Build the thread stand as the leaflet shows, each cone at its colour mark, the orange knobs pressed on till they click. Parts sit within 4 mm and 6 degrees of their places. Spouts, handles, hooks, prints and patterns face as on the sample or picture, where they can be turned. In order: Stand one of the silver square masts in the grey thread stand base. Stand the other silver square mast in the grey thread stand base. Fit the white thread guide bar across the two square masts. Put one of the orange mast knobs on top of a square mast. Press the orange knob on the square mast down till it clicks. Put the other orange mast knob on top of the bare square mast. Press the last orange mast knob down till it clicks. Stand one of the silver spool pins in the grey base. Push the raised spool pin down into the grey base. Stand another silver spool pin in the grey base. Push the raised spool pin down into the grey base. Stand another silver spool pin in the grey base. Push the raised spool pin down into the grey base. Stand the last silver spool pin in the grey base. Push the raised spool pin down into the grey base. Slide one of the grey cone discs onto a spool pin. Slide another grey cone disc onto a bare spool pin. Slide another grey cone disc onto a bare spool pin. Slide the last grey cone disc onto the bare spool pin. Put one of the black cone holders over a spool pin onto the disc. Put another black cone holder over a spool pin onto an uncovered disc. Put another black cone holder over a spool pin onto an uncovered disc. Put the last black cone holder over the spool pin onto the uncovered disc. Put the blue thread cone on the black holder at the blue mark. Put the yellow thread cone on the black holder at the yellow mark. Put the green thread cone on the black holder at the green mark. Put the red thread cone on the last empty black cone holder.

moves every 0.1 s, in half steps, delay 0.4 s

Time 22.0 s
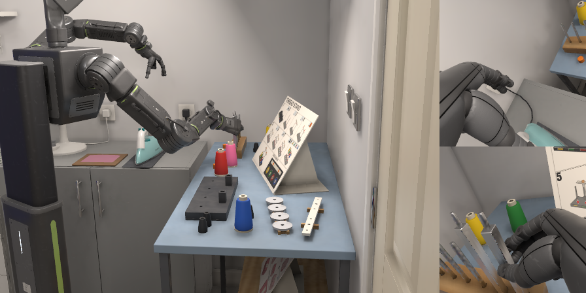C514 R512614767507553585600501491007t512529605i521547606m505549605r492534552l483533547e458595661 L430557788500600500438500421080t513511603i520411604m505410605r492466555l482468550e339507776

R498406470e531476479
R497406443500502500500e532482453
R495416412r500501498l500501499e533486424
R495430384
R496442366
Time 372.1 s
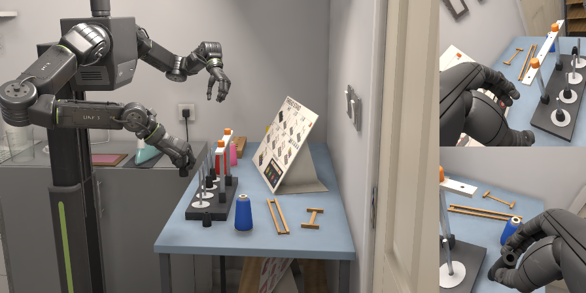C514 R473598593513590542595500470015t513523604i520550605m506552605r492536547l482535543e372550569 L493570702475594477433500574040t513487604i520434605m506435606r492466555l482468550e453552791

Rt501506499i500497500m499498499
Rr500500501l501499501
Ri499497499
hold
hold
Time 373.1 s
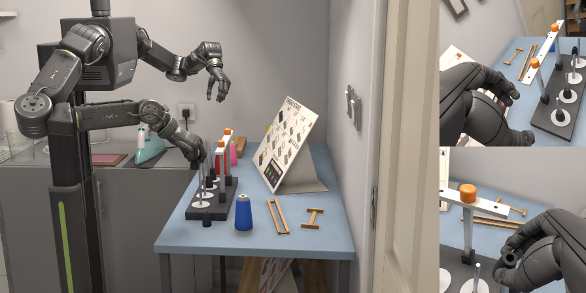C514 R479598603513590541595500469016t513523605i520550605m505553605r492536548l482534544e378557571 L493570702475594477433500574040t513487604i520434605m506435606r492466555l482468550e452552791

R513510537
R508508525
hold
hold
hold
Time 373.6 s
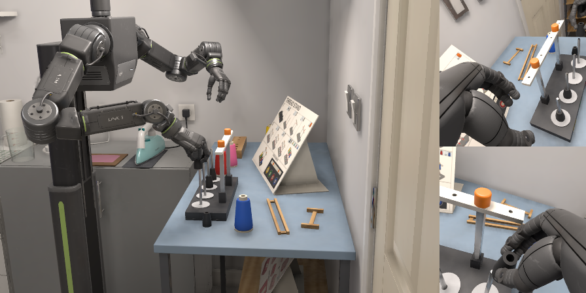C514 R482600610513590541595500469016t512523604i520550605m505553605r492535549l482534544e381563574 L493570702475594477433500574040t513487604i520434605m506435606r492466555l482468550e452552791

hold
R498500501498500499500
R497500503496500499500
R497500503494500500500
R497500503492500500500
R497504503
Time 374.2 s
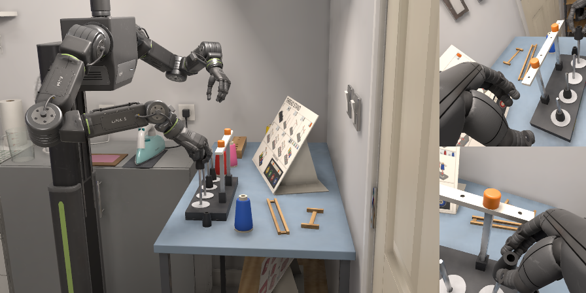C514 R482600611513590541595500469016t512523604i520550605m505553605r492535549l482534544e382564575 L493570702475594477433500574040t513487604i520434605m506435606r492466555l482468550e452552791

R498508501
R498510501
R498510501
Rt501506499
hold
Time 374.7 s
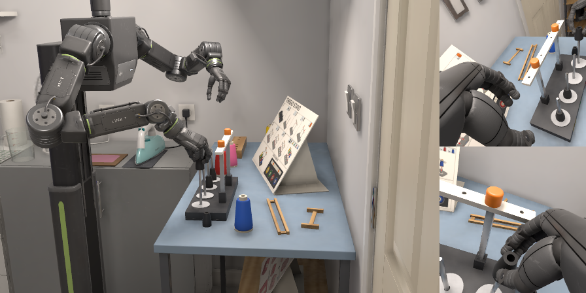C514 R482601611513592537595499469016t512523604i520550605m505553605r492535549l482534544e382565576 L493570702475594477433500574040t513487604i520434605m506435606r492466555l482468550e452552791

hold
R498500499
hold
hold
hold
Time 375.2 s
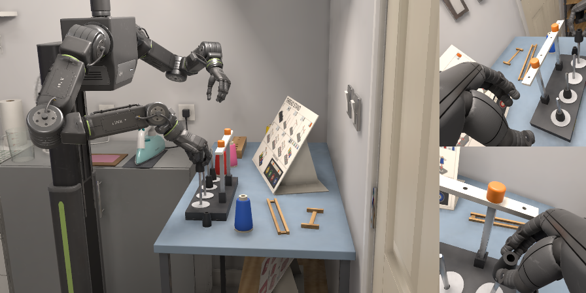C514 R482603612513592537595499469016t512523604i520550605m505553605r492535549l482534544e382566577 L493570702475594477433500574040t513487604i520434605m506435606r492466555l482468550e452552791

R498508501
R498522501
R498546501
R496566501
R496586501
R496594501
R495592503
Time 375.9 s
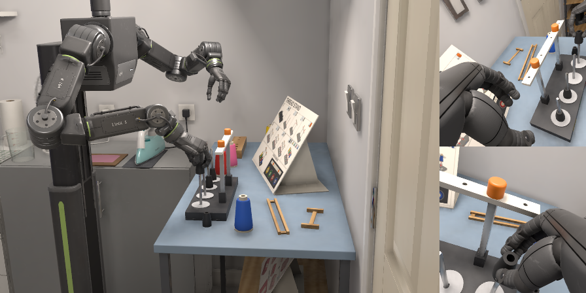C514 R482606611513592537595499469016t512523604i520550605m505553605r492535549l482534544e382567578 L493570702475594477433500574040t513487604i520434605m506435606r492466555l482468550e452552791

R496580501t501507499i499496499m500496499r499501499
R498560501t501508498m500496498
R498540501i499495498r500501498l500501499
R498522501t501508498
Rt501505499i500497499m500497499r500500499
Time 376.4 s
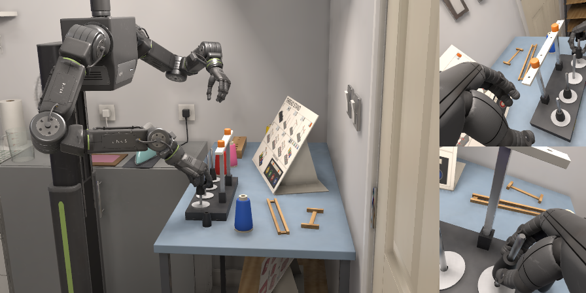C514 R481624612513592537595499469016t512523604i520550605m505553605r492535549l482534544e381572584 L493570702475594477433500574040t513487604i520434605m506435606r492466555l482468550e452552791

R498504501t500502500i500499500m500499500r500500501l500499500
Rt500499500i500501500m500501500l500499501
Rt500499500i500502500m500501500
Rt500498500i500502500m500502500
R498500499t500497500i500503500m500503500
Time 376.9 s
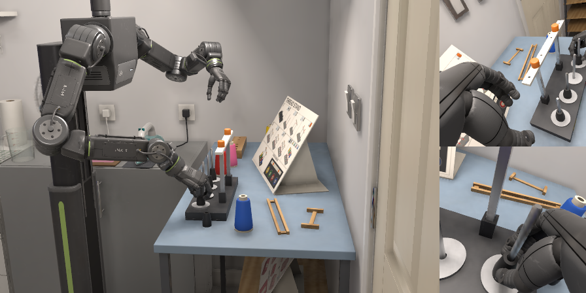C514 R481629612513592537595499469016t512523605i520550605m505553605r492536548l482535543e381574585 L493570702475594477433500574040t513487604i520434605m506435606r492466555l482468550e452552791

R498500499t500495500i499507500m500506500r500499501l500500501
Rt500492500i500512500m500510500r500498503l500500502
Rt500495500m500508501r500499502l500500503
Rr500500502
Rm501501500r500500502
R497496497l500500501
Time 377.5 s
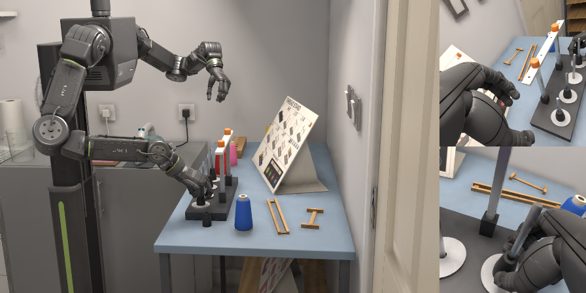C514 R481630612513592537595499469033t512516605i519561605m505562605r492534551l482534545e381574585 L493570702475594477433500574040t513487604i520434605m506435606r492466555l482468550e452552791

R494492490r500500502l500500501
R490484475t501498500i500502500m500502500l500500501
R485474458502502499500r500500502
R480468438505504497500r500499502l501499502
R477464425512510495500t500499500
R478466415519516493500
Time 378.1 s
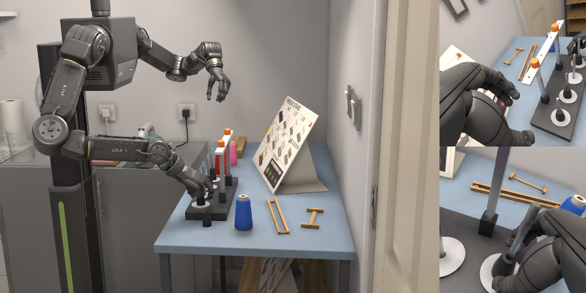C514 R481629611513592537595499469038t512514604i520564605m506564605r492534553l481534548e381573584 L493570702475594477433500574040t513487604i520434605m506435606r492466555l482468550e452552791

R481472412524522490500
R483486410528526489500
R489502412528526487500
R498520423527524487500
R509534438524522490500
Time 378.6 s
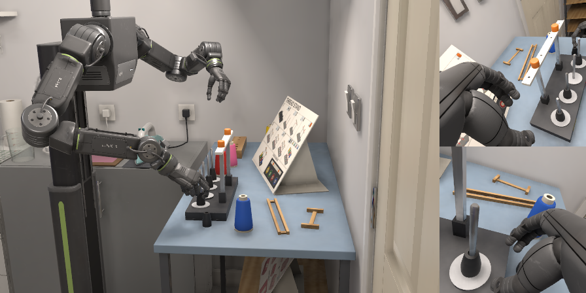C514 R477623597518588543593498463041t513512605i520566605m505566605r492533555l482533550e376561575 L492570702475594477433500574040t513487604i520434605m506435606r492466555l482468550e452552791

R512540456517518492500
R512536472512514495500
R506524485
hold
hold
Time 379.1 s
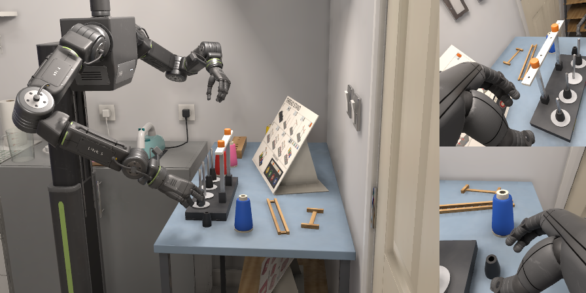C514 R478626582534576555585500448041t513512605i520566605m505566605r492533555l482533550e382550566 L493570701475594477433500574040t513487604i520434605m506435606r492466555l482468550e452552791

hold
hold
hold
R504504507
R511512513
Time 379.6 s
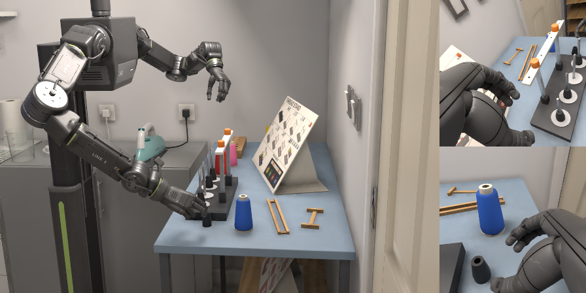C514 R479629580537574556583500444041t513512605i520566605m505566605r492533555l482533550e387549564 L492570702475594477433500574040t513487604i520434605m506435606r492466555l482468550e452552791

R518524526
R524532534498500499500
R525538538
R523536537t500503500i500497500m500497500
R520530533t500505500i500495500m500495500
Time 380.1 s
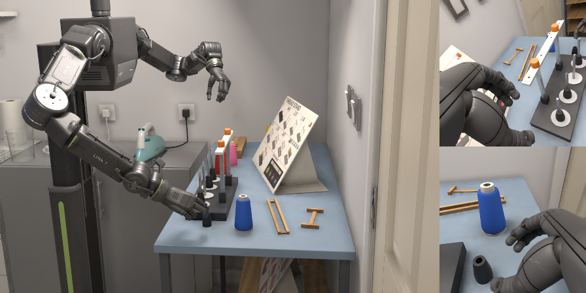C514 R480631581537574556583500445041t513512605i520566605m505566605r492533555l482533550e387552566 L493570701475594477433500574040t513487604i520434605m506435606r492466555l482468550e452552791

R516522525t500505500i500495500
R508514515t500505500i500495500m500495500
Rt500504500i500495500m500495500
Rt500504500i500495500m500495500
Rt500504500i500495500m500495500
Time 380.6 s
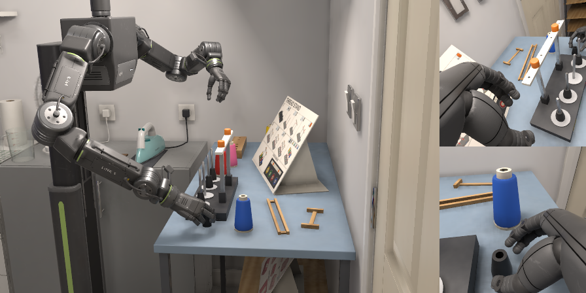C514 R485638588537574556583500445033t513516605i520562605m505562605r492533555l482533550e388565575 L493570702475594477433500574040t513487604i520434605m506435606r492466555l482468550e452552791

Rt500505500i500495500m500495500
Rt500505500i500495500m500495500
Rt499500500i500495500m500501500
Rm500501500
Rt500507498i500498499m500497499
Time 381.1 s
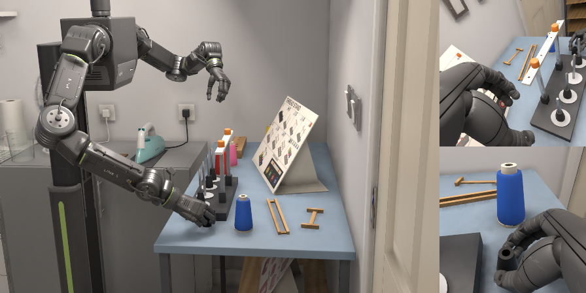C514 R486639589537574556583500445021t513521605i520555605m505555605r492533555l482533550e388566576 L493570702475594477433500574040t513487604i520434605m506435606r492466555l482468550e452552791

Rt501512497i499497498m500494498r500500498l500500498
R499494502t501508498i499499499m500497499
R499484502i499498499m500497499r500500497l500500498
R497466503501502498500t500507499i500497499l500500498
R491444504500504500500i500496499m500496499r500500498
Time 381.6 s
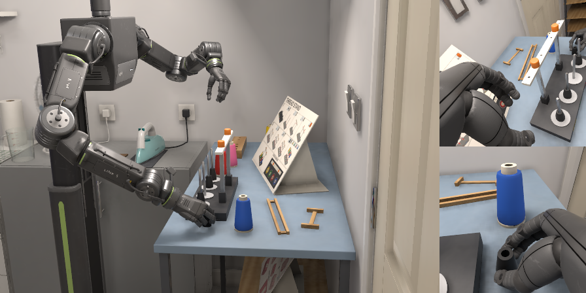C514 R486639589537574556583500445019t513522605i520552605m506555605r492533555l482533550e388566576 L493570702475594477433500574040t513487604i520434605m506435606r492466555l482468550e452552791

R483426508500508500500t500508498r500500498l500500498
R470418510500510500500i499496499m499495498
R457428521498514499500t501509498r500501498l500501498
R442448536498518501500t501510498i499495499m499494498
R436460557498522501500r500501498l501501498
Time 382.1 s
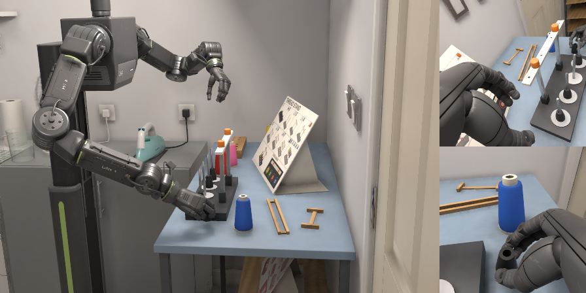C514 R485631590538574555582500443018t513523605i520552605m506555606r492533552l482533546e381568579 L493570701475594477433500574040t513487604i520434605m506435606r492466555l482468550e452552791

R438462574498526501500r500501498l500501498
R448448589498528501500m500495498
R461430595498530501500e457542664
R478418596497532503500e476530639
R495414594497530503500r499501499e497524601
